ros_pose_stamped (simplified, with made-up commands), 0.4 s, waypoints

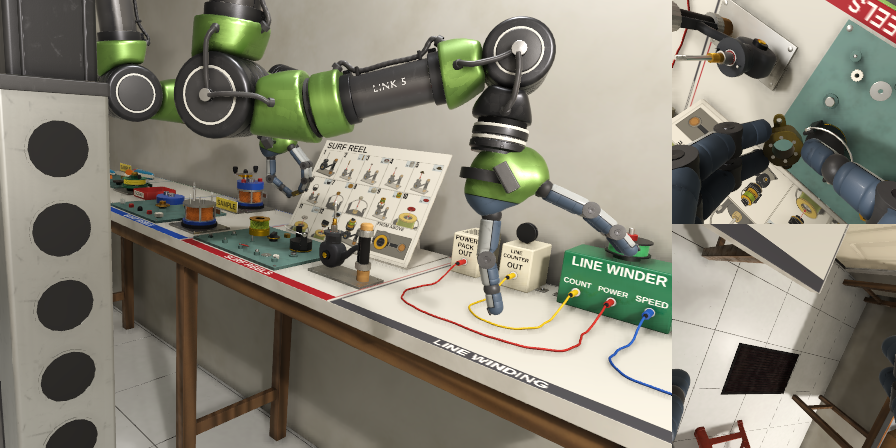R 235 -555 185, 19 -55 -82, 46 -68 56, 126, tips 0 -75 146, 12 74 147, -12 74 147. L 471 130 162, 20 -39 -90, -40 81 -43, 20, tips 0 20 145, 12 -17 146, -12 -17 147. Base. Camera -327 -747 338, 72 67 -21, 69 -72 7
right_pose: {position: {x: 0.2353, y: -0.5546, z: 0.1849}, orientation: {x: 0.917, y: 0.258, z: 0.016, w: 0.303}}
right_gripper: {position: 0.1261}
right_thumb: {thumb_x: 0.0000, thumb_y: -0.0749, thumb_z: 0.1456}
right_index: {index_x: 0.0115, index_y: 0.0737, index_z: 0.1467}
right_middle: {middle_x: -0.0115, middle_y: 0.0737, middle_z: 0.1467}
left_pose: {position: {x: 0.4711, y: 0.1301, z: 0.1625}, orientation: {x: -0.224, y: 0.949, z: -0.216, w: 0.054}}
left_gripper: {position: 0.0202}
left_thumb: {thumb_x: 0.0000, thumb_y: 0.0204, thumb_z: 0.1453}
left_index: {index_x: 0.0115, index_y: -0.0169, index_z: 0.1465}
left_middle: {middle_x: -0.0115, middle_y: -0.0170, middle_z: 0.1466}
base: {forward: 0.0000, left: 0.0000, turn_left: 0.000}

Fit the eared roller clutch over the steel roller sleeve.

right_pose: {position: {x: 0.2352, y: -0.5547, z: 0.1849}, orientation: {x: 0.917, y: 0.258, z: 0.016, w: 0.303}}
right_index: {index_x: 0.0115, index_y: 0.0736, index_z: 0.1468}
right_middle: {middle_x: -0.0115, middle_y: 0.0736, middle_z: 0.1468}
left_pose: {position: {x: 0.4734, y: 0.0997, z: 0.1691}, orientation: {x: 0.049, y: 0.991, z: -0.128, w: -0.004}}
left_gripper: {position: 0.0055}
left_thumb: {thumb_x: 0.0000, thumb_y: 0.0147, thumb_z: 0.1438}
left_index: {index_x: 0.0115, index_y: -0.0123, index_z: 0.1449}
left_middle: {middle_x: -0.0115, middle_y: -0.0125, middle_z: 0.1457}
base: {forward: -0.0001, left: 0.0001, turn_left: 0.000}
